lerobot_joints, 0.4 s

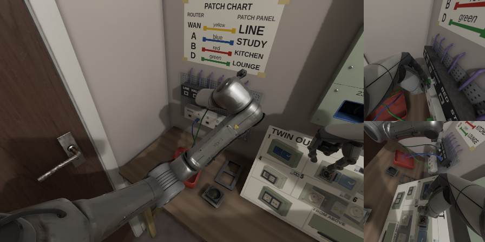R joints 61 83 -48 133 89 -62 12, 537 -248 1068, 0 -10 -99, 59 80 -8, 11, tips 15 31 134, 16 70 136, 7 47 80, -11 43 71. L joints 50 -1 -24 96 -30 -114 109, 719 97 1086, 66 -15 -73, -22 -98 1, 1, tips 17 -38 134, 18 -63 135, 7 -49 67, -11 -47 60. Torso joints 716. Base. Head 19 37. Camera 138 26 1429, 76 26 -60, 32 -95 0
{"right_j1.pos": 60.6, "right_j2.pos": 82.7, "right_j3.pos": -48.1, "right_j4.pos": 133.3, "right_j5.pos": 88.6, "right_j6.pos": -62.1, "right_j7.pos": 12.4, "right_grip.pos": 11, "right_thumb_x.pos": 15.3, "right_thumb_y.pos": 30.9, "right_thumb_z.pos": 134.3, "right_index_x.pos": 16.3, "right_index_y.pos": 70.3, "right_index_z.pos": 135.6, "right_middle_x.pos": 7.0, "right_middle_y.pos": 46.8, "right_middle_z.pos": 79.8, "right_ring_x.pos": -11.0, "right_ring_y.pos": 43.3, "right_ring_z.pos": 71.3, "left_j1.pos": 50.2, "left_j2.pos": -0.9, "left_j3.pos": -23.5, "left_j4.pos": 95.8, "left_j5.pos": -30.3, "left_j6.pos": -114.2, "left_j7.pos": 109.0, "left_grip.pos": 1, "left_thumb_x.pos": 16.6, "left_thumb_y.pos": -38.3, "left_thumb_z.pos": 133.8, "left_index_x.pos": 18.1, "left_index_y.pos": -62.8, "left_index_z.pos": 135.2, "left_middle_x.pos": 7.4, "left_middle_y.pos": -48.9, "left_middle_z.pos": 67.2, "left_ring_x.pos": -11.0, "left_ring_y.pos": -47.4, "left_ring_z.pos": 59.5, "t1.pos": 716.3, "forward.pos": 0.0, "left.pos": 0.0, "turn_left.pos": 0.0, "pan.pos": 19.0, "tilt.pos": 36.8}

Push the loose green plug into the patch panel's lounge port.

{"right_j1.pos": 60.6, "right_j2.pos": 82.7, "right_j3.pos": -48.2, "right_j4.pos": 133.2, "right_j5.pos": 88.7, "right_j6.pos": -62.1, "right_j7.pos": 12.3, "right_grip.pos": 11, "right_thumb_x.pos": 15.2, "right_thumb_y.pos": 31.0, "right_thumb_z.pos": 134.3, "right_index_x.pos": 16.1, "right_index_y.pos": 70.0, "right_index_z.pos": 135.6, "right_middle_x.pos": 6.7, "right_middle_y.pos": 46.8, "right_middle_z.pos": 79.4, "right_ring_x.pos": -11.0, "right_ring_y.pos": 43.2, "right_ring_z.pos": 71.4, "left_j1.pos": 50.9, "left_j2.pos": -1.1, "left_j3.pos": -23.2, "left_j4.pos": 94.1, "left_j5.pos": -30.0, "left_j6.pos": -113.2, "left_j7.pos": 109.5, "left_grip.pos": 0, "left_thumb_x.pos": 18.2, "left_thumb_y.pos": -54.0, "left_thumb_z.pos": 128.7, "left_index_x.pos": 19.6, "left_index_y.pos": -47.5, "left_index_z.pos": 129.2, "left_middle_x.pos": 6.9, "left_middle_y.pos": -48.9, "left_middle_z.pos": 67.1, "left_ring_x.pos": -11.0, "left_ring_y.pos": -47.0, "left_ring_z.pos": 59.5, "t1.pos": 716.4, "forward.pos": 0.1, "left.pos": 0.0, "turn_left.pos": 0.0, "pan.pos": 18.9, "tilt.pos": 36.8}
